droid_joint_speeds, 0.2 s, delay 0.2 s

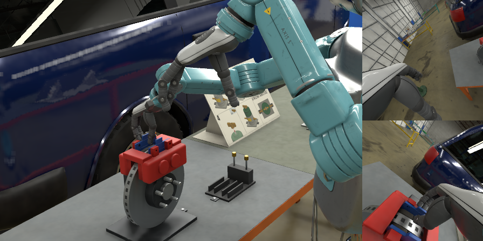R joints 67 22 -56 77 23 -98 77, 612 -212 298, 0 3 -100, 76 -65 -1, 23, tips 15 28 124, 24 66 125, 7 66 125. L joints 102 62 -47 107 83 -110 39, 420 342 608, 0 0 -100, -100 0 0, 96, tips 15 12 123, 21 -106 124, 4 -106 125. Torso joints 410. Base. Camera 377 1236 923, 8 -93 -36, -100 -7 -4

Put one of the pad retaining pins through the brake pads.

[0.05, 0.00, 0.03, 0.02, 0.02, -0.07, -0.03, 0.76, 0.000, 0.000, 0.000, 0.000, 0.000, 0.000, -0.005, -0.001, 0.000, 0.00, 0.00, 0.00, 0.00, 0.00, 0.00, 0.00, 0.00, 0.000, 0.000, 0.000, 0.000, 0.000, 0.000, 0.000, 0.000, 0.000, 0.000, 0.000, 0.000, 0.00]
